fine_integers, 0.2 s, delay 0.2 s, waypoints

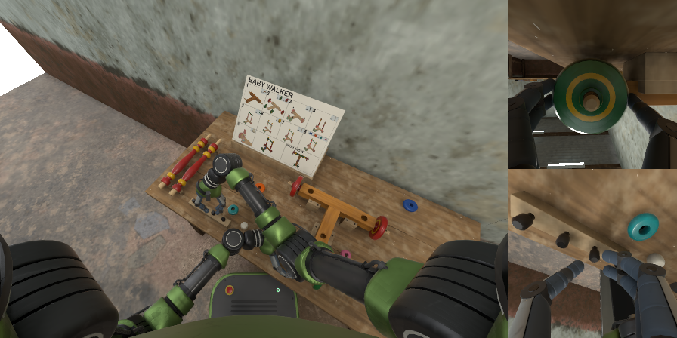R 403 165 73, -31 4 -95, 8 -99 -7, 24, tips 0 -20 145, 12 21 146, -12 22 146. L 224 -148 62, -46 -82 -34, 85 -51 9, 92, tips 0 53 145, 12 -56 146, -12 -56 146. Base. Head 0 57. Camera 102 1 841, 54 0 -84, 0 -100 0
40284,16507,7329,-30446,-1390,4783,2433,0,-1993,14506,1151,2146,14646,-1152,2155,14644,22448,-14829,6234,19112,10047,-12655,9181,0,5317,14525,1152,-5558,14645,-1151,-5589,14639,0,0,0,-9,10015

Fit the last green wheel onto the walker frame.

40284,16507,6529,-30390,-1331,4872,1735,0,-2018,14550,1151,1946,14646,-1151,1903,14699,22341,-14871,6217,19185,9973,-12698,7759,0,2365,14243,1151,-2921,14638,-1151,-2955,14635,-1,1,3,-6,10016
